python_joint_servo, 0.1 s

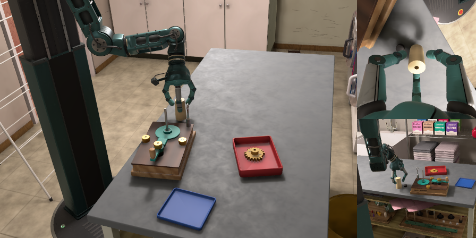R joints -45 9 87 -40 -96 -91, 373 196 62, 0 0 -100, -67 74 0, 49, tips 0 -33 152, 29 17 153, -28 16 152. Torso joints 821. Base. Camera 1246 -664 747, -61 59 -52, 73 68 -7
arm.servo_j([-0.791, 0.149, 1.515, -0.700, -1.675, -1.591])
arm.gripper.move(0.049)
arm.move_thumb(0.000, -0.033, 0.152)
arm.move_index(0.029, 0.017, 0.153)
arm.move_middle(-0.028, 0.016, 0.152)
torso.move(0.821)
base.move(0.000, 0.000, 0.000)

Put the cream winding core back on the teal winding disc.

arm.servo_j([-0.792, 0.148, 1.514, -0.700, -1.673, -1.589])
arm.gripper.move(0.047)
arm.move_thumb(0.000, -0.031, 0.152)
arm.move_index(0.026, 0.016, 0.153)
arm.move_middle(-0.027, 0.015, 0.152)
